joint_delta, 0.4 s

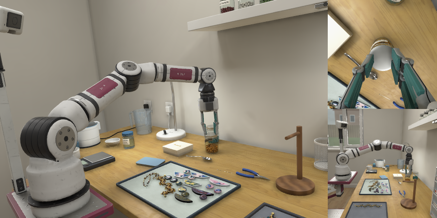R joints -25 67 -60 56 54 80 109, 1008 18 104, 1 -1 -100, 75 -66 1, 36. Torso joints 304. Camera 129 -753 428, 62 77 -18, 76 -64 -10

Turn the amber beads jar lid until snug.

R495504484501510507600498 T498
